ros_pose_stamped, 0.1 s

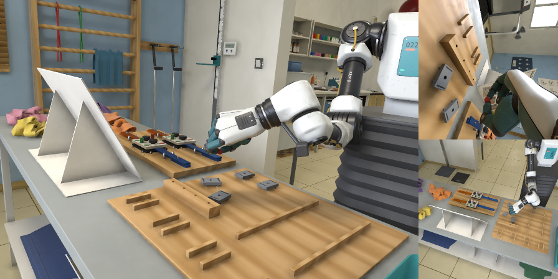R 578 -305 112, -21 -71 -67, 95 -31 3, 1, tips 17 34 106, 18 57 108, 6 44 67, -10 42 60, -22 40 54. Base. Camera 1136 125 315, -75 -61 -24, -64 76 7
pose: {position: {x: 0.5777, y: -0.3054, z: 0.1118}, orientation: {x: 0.743, y: 0.533, z: -0.320, w: 0.246}}
gripper: {position: 0.0012}
thumb: {thumb_x: 0.0173, thumb_y: 0.0342, thumb_z: 0.1061}
index: {index_x: 0.0184, index_y: 0.0568, index_z: 0.1085}
middle: {middle_x: 0.0061, middle_y: 0.0439, middle_z: 0.0670}
ring: {ring_x: -0.0098, ring_y: 0.0416, ring_z: 0.0598}
little: {little_x: -0.0218, little_y: 0.0400, little_z: 0.0544}
base: {forward: 0.0000, left: 0.0000, turn_left: 0.000}

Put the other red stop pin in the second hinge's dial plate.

pose: {position: {x: 0.5785, y: -0.3053, z: 0.1111}, orientation: {x: 0.744, y: 0.533, z: -0.320, w: 0.247}}
gripper: {position: 0.0002}
thumb: {thumb_x: 0.0174, thumb_y: 0.0363, thumb_z: 0.1049}
index: {index_x: 0.0190, index_y: 0.0539, index_z: 0.1070}
middle: {middle_x: 0.0060, middle_y: 0.0446, middle_z: 0.0666}
ring: {ring_x: -0.0098, ring_y: 0.0412, ring_z: 0.0593}
little: {little_x: -0.0216, little_y: 0.0399, little_z: 0.0545}
base: {forward: -0.0023, left: 0.0000, turn_left: -0.010}
